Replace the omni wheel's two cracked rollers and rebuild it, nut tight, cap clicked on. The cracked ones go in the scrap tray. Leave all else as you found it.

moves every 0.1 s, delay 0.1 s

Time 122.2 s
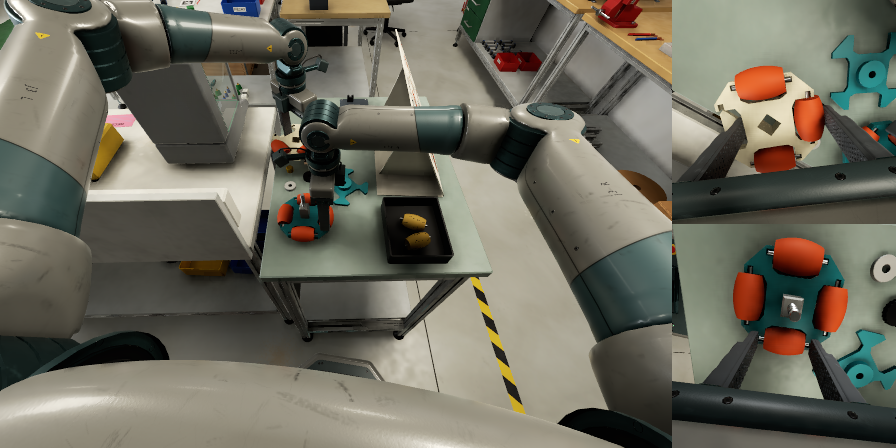C556 R493636347500600500505500600071e577563329 L474627401500600500567500426106e413537344 E508556

R531472469 L501495497
R542481459 L502485492
R546487455 L503473484
R546492454 L503467473
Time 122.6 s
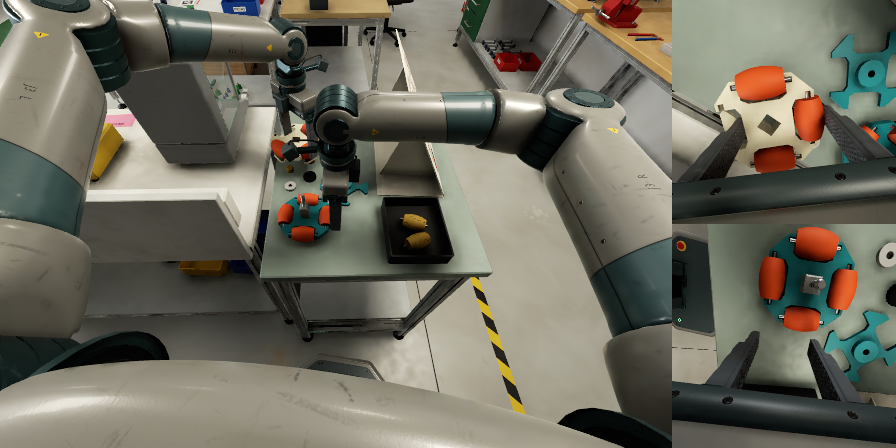C556 R504627336500600501505499600069e590559326 L474625399500600500567500426106e412534343 E508556

R546495454 L503468462
R546498454e545498482 L503474455e483480491
R545501455 L504478451e484480490
R540503460 L504483449e486483491
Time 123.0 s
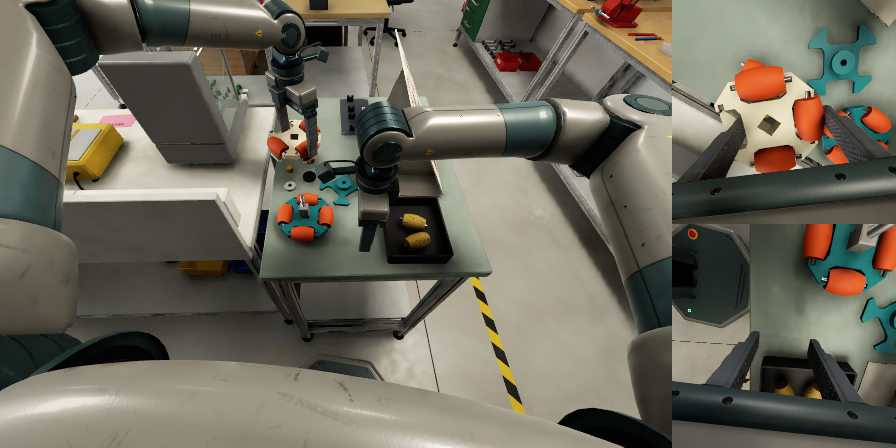C556 R518625323499600501505499600069e602558322 L475616389500600501567501426106e406528341 E508556

R533505467 L505485449e488486492
R520504479 L505487448e490488493
L504489448e490489493
R502500497 L504491448e492490494
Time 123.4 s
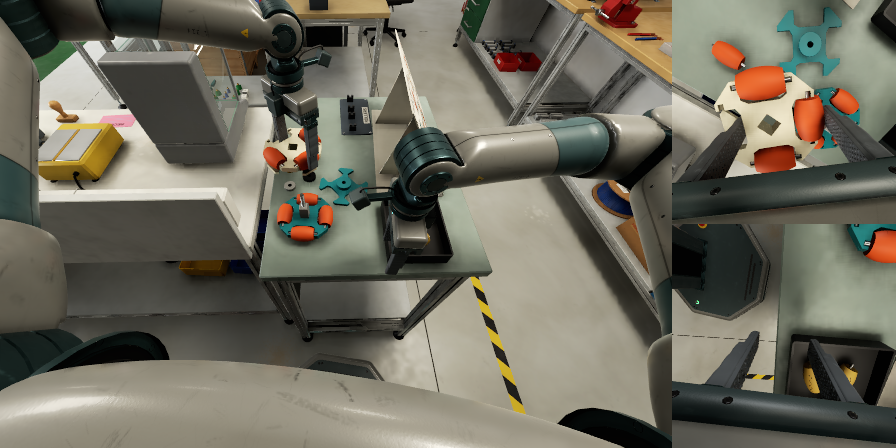C556 R529627312499600501505499600069e614559316 L476610372500600501567501426106e400522338 E508556

L504493447e494491495
L505495447e496492496
L505497448e498493497
L504500455
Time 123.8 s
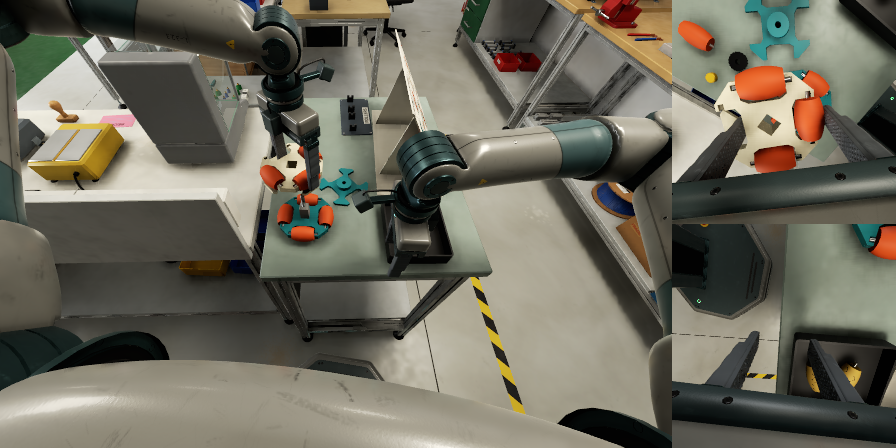C556 R530627311500600500505500600069e614559316 L478608352500600501567500426106e397518335 E508556

L503502465
L502502479
L502501490
hold
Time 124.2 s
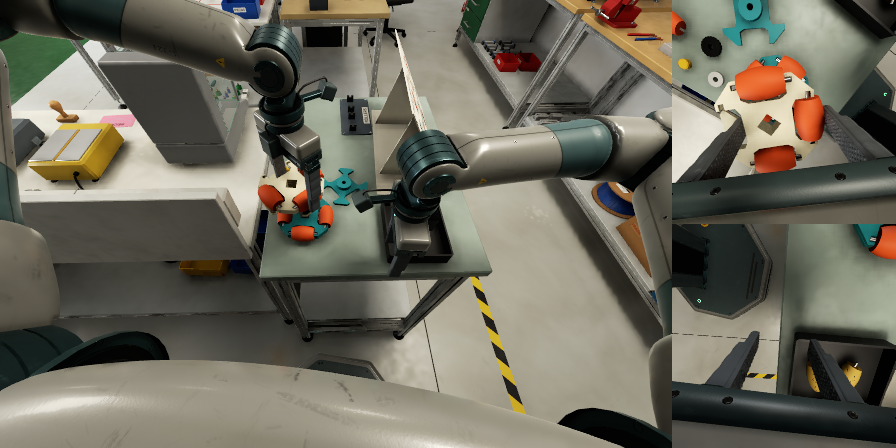C556 R530627311500600500505500600069e614559316 L479609341500600500567500426106e398517335 E508556

hold
hold
hold
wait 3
L505498503
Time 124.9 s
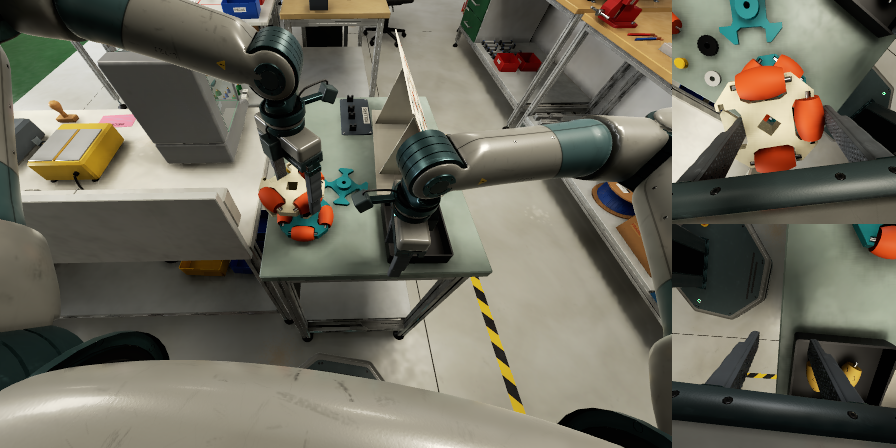C556 R530627311500600500505500600069e614559316 L479610341500600500567500426106e398517335 E508556

L510499507500501500500
L512502509
L509507507
L505517503
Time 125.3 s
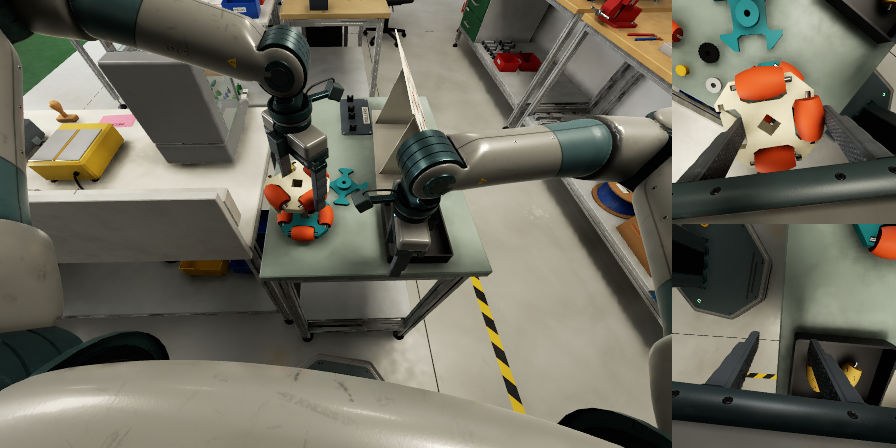C556 R530627311500600500505500600069e614559316 L482611343500600499567500426106e401519337 E508556

R500499498 L502526500
L500530499
L500528499e505516506
L500522499
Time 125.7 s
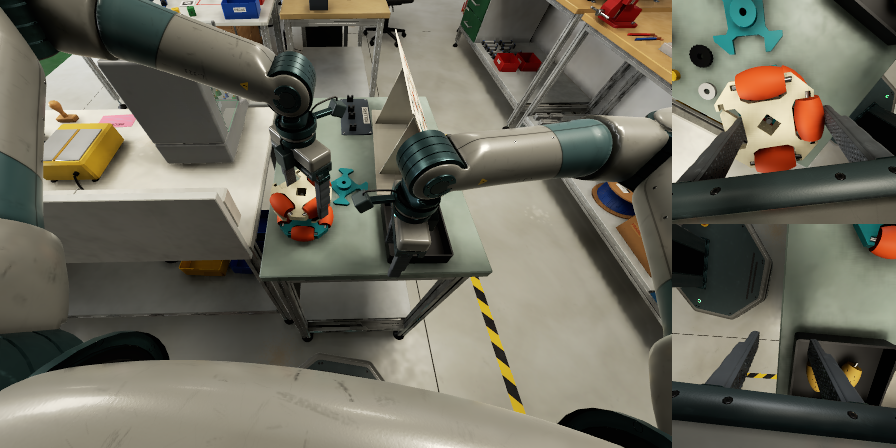C556 R530627311500600500505500600069e614559316 L483621344500600499567500426106e403525339 E508556

L500516499
L500508498501500500500
hold
hold
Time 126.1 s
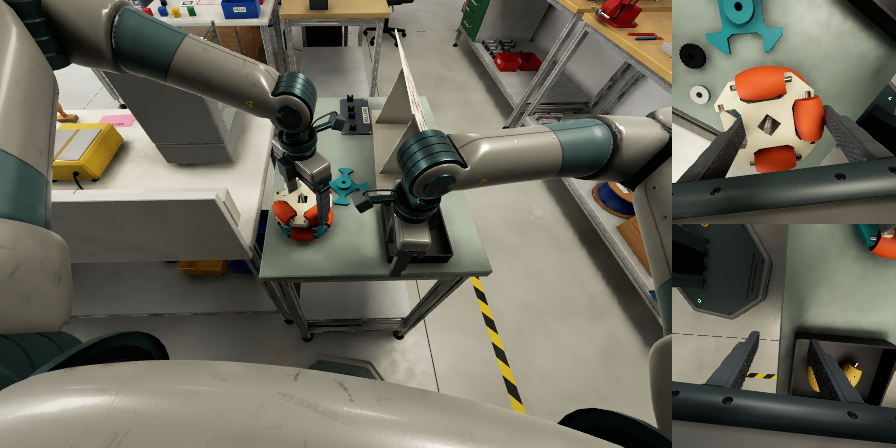C556 R530627311500600500505500600069e614559316 L483626344500600500567500426106e403527340 E508556

hold
hold
L500506499
L500514499
L500517499
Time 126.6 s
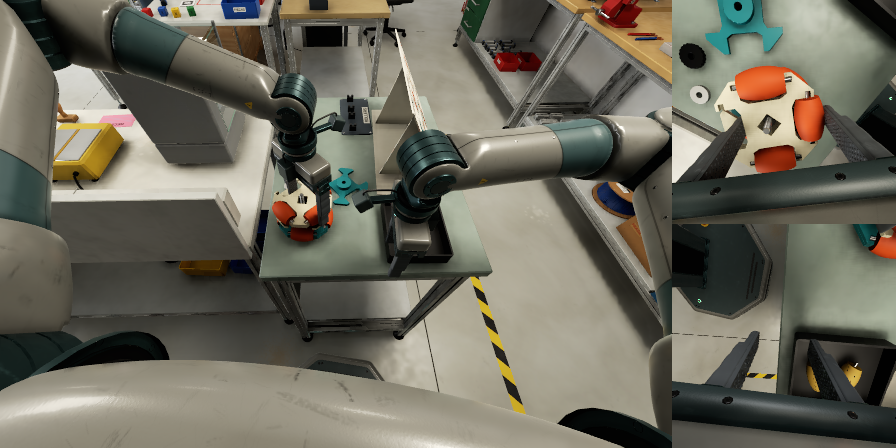C556 R530627311500600500505500600069e614559316 L482627344500600500567500426106e404529340 E508556

L500514499
L500511498
L500509498
L500506498
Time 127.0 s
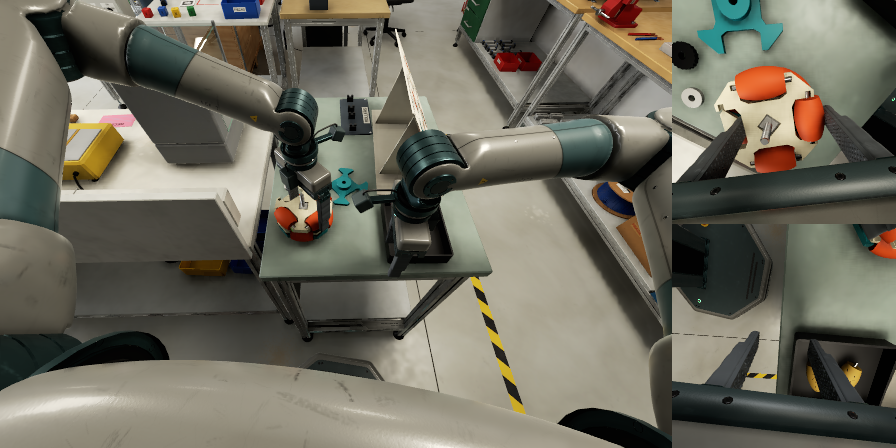C556 R530627311500600500505500600069e614559316 L483633344500600500567500426106e404532341 E508556

hold
hold
hold
hold
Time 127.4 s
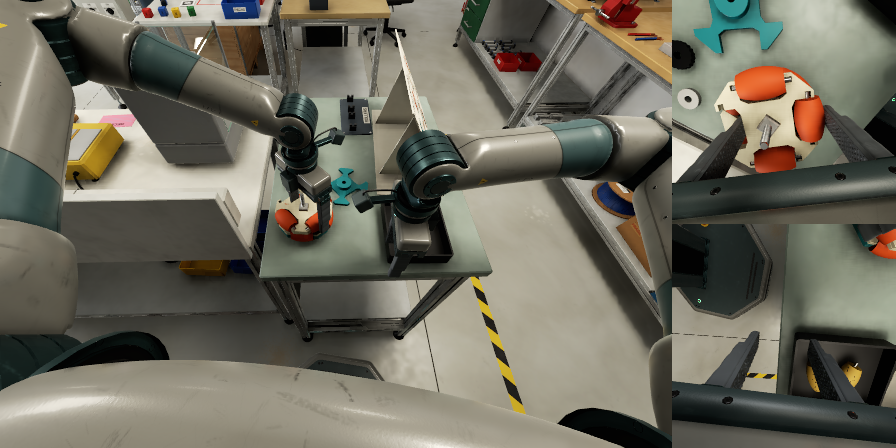C556 R530627311500600500505500600069e614559316 L483634344500600500567500426106e404533341 E508556

hold
L500499499500500500518
hold
hold
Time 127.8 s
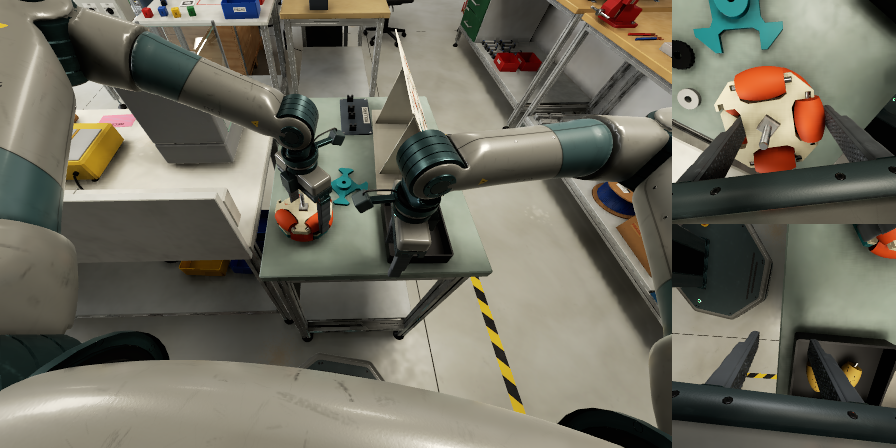C556 R530627311500600500505500600069e614559316 L483634344500600500567500426115e404533341 E508556

L500499499
L500491499
L500477499e499484497
L500466507501503500500
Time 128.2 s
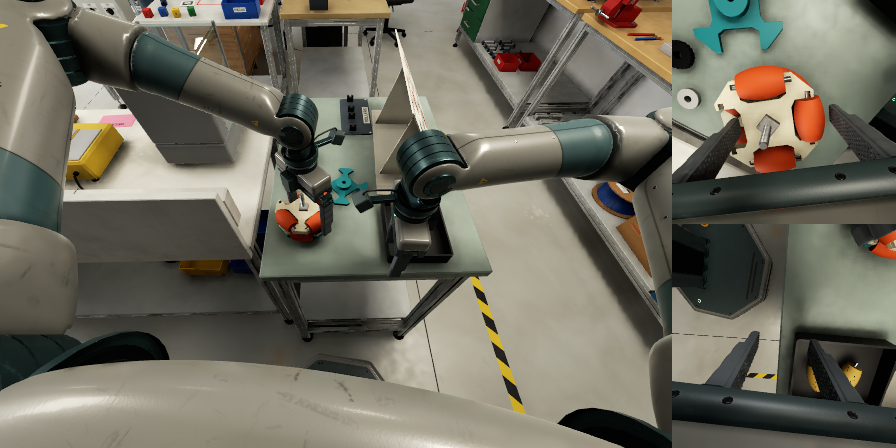C556 R530627311500600500505500600069e614559316 L482633344500600500567500426124e404533341 E508556

L499463521500508500500
L498472538500514500460
L496484552500518500460
L496495559500519500460
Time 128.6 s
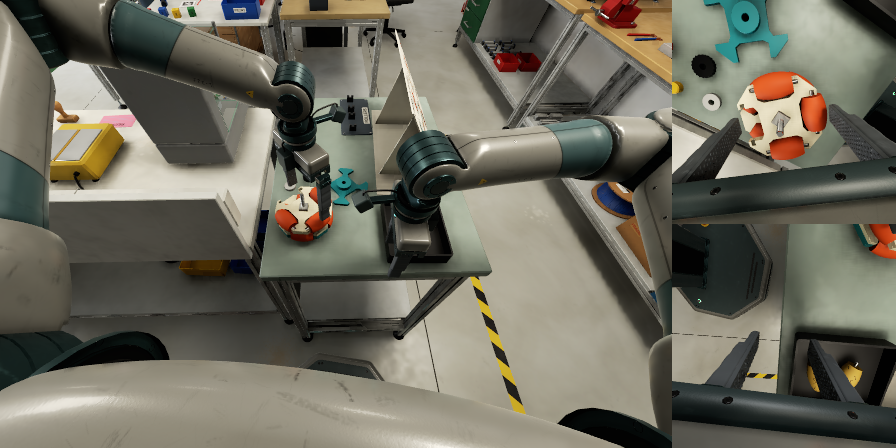C556 R530627311500600500505500600069e614559316 L482622353500600500558500419100e403526340 E508556

L496501561500520500487e511510506
L496504561501520500500
L496506561501521501500
L496508561501520501500
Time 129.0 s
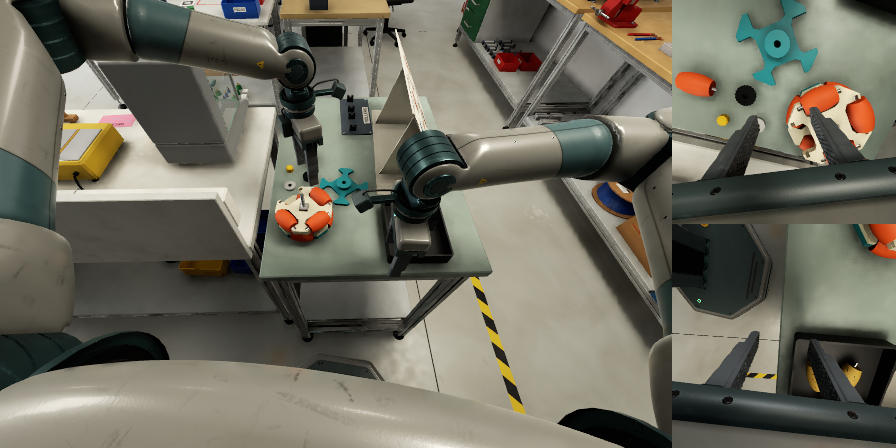C556 R530627311500600500505500600069e614559316 L481622374501600499537499407072e407530342 E508556

L496511561501520500500
L496513561502520500500
L496517558502520500500
L497519549502516500500
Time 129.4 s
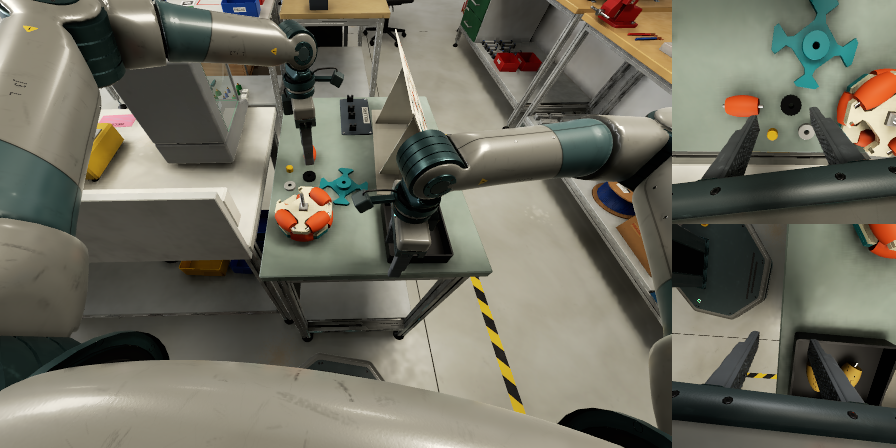C556 R530627311500600500505500600069e614559316 L479625394500600499516499401072e413536345 E508556

L498521535
L499517520
hold
L500503502
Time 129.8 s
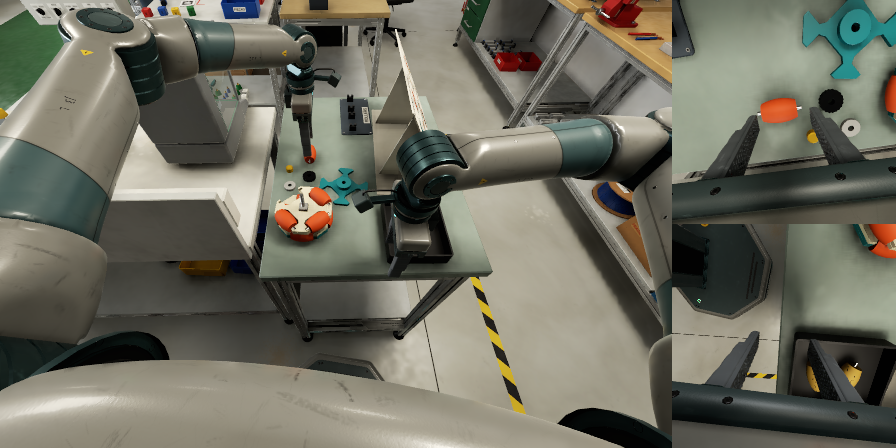C556 R530627311500600500505500600069e614559316 L478633408500600499502499400072e422544347 E508556

hold
hold
hold
L501505499
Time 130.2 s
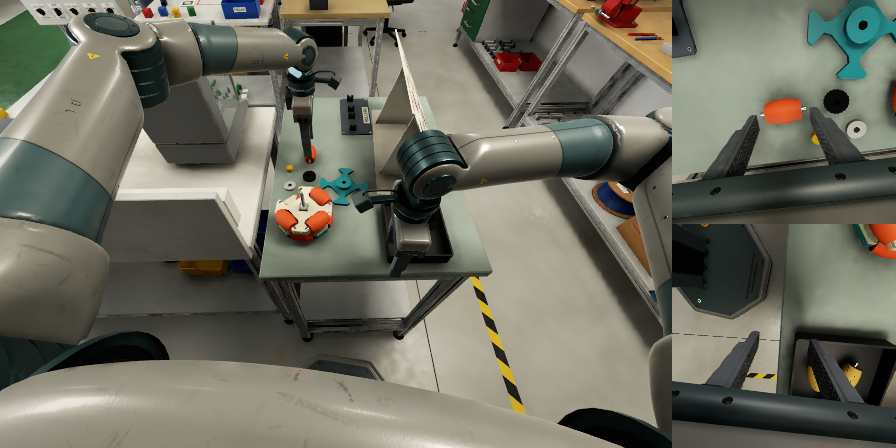C556 R530627311500600500505500600069e614559316 L478633409500600500502500400072e422544347 E508556

L502512499
L501515499
L501513499
L500508499
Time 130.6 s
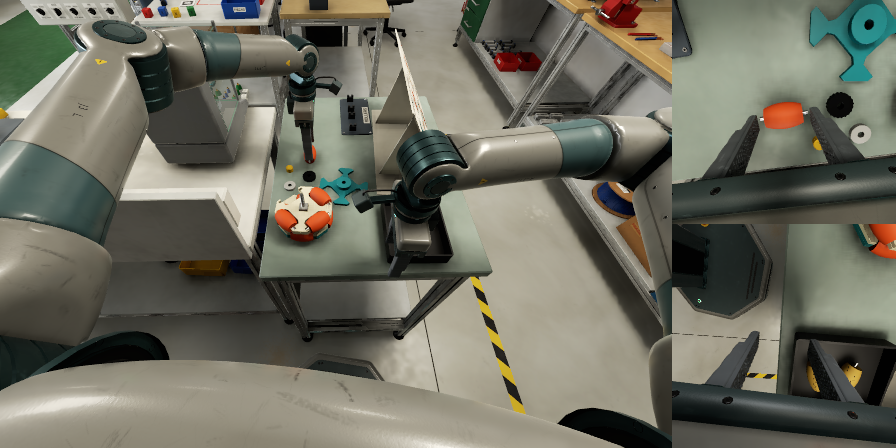C556 R530627311500600500505500600069e614559316 L479637409500600500502500400072e423546347 E508556

hold
hold
hold
L500498499500500500460
L500498499500500500460
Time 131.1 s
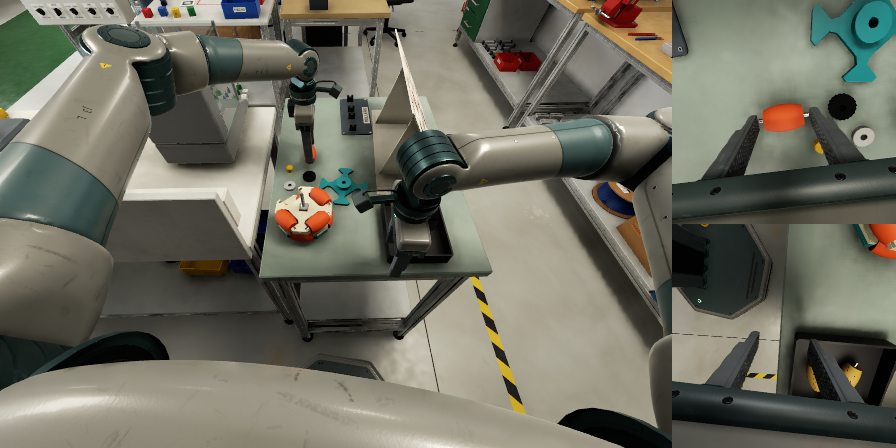C556 R530627311500600500505500600069e614559316 L479639409500600500502500400072e423548347 E508556

L500499499500500500460
L500499498500500500490
L500499498500500500490
L500499498500500500490
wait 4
L499486495500505500500
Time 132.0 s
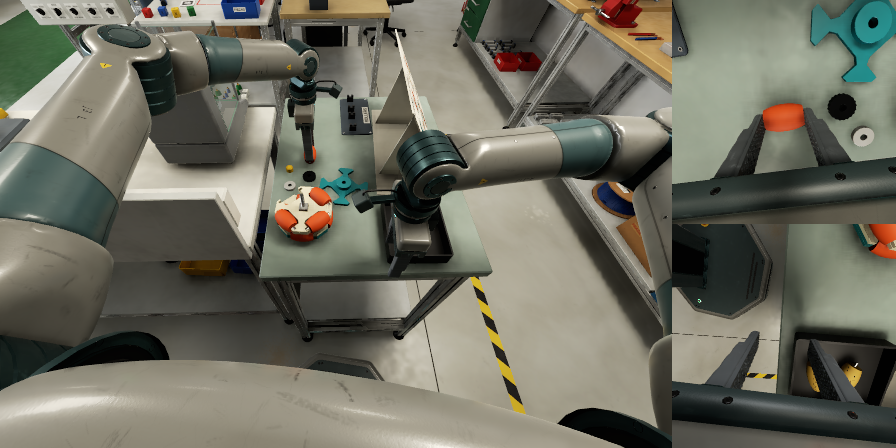C556 R530627311500600500505500600069e614559316 L479639409500600500502500400055e423548347 E508556

L498472488500510500500e491483498
L495462473500519500500e477471494
L492462456500525500500e467469491
L490467442499529500500e459474487
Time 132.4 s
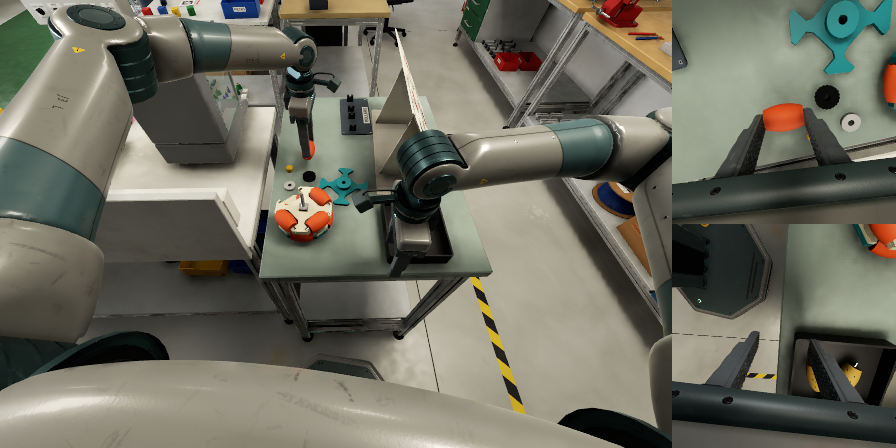C556 R530627311500600500505500600069e614559316 L477629401500600501483501402055e415539345 E508556

L489473436499531500500
L489480433498531500500
L489485432499531500500
L489490432499531500500
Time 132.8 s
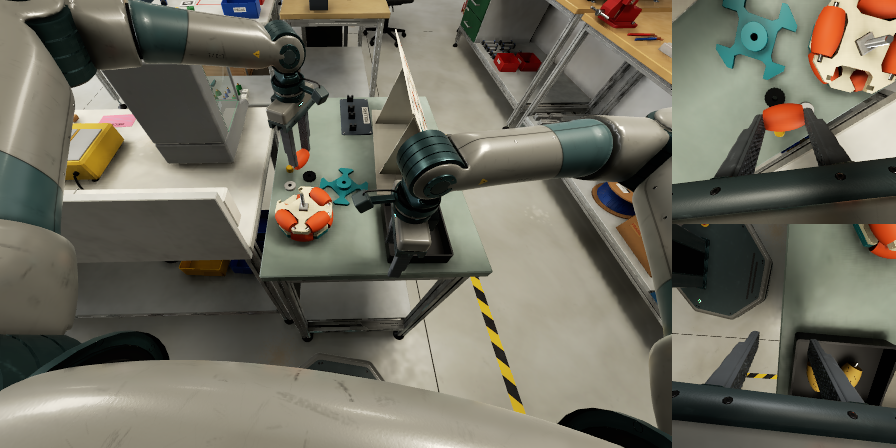C556 R530627311500600500505500600069e614559316 L474622382500600501452501412055e404533341 E508556

L489496434499529501500e474493487
L491503446498521501500
L494509462
L498509479
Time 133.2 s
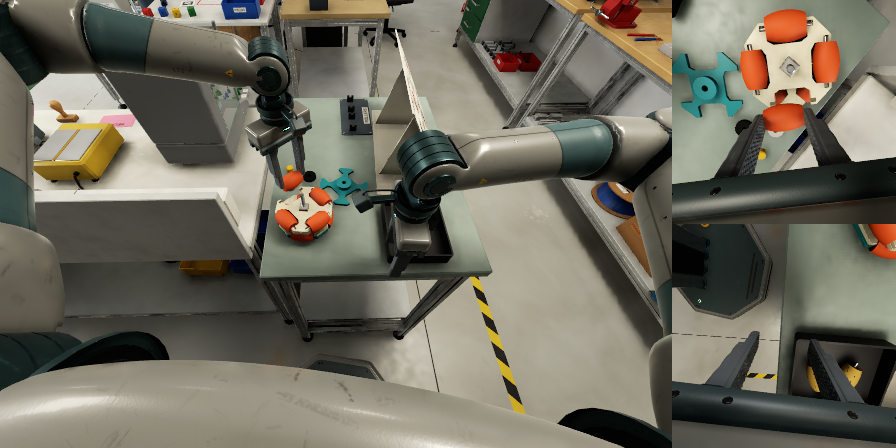C556 R530627311500600500505500600069e615559316 L471621361500600501427501432055e393531336 E508556

hold
hold
hold
hold
L499502498
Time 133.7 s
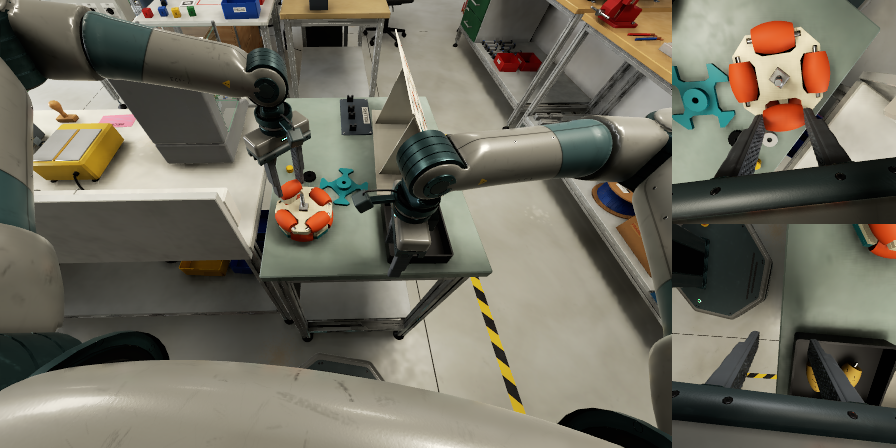C556 R530627311500600500505500600069e614559316 L470623358500600500426500432055e392532336 E508556

L499504499500501500500
L499504499
L499502499
L500505499
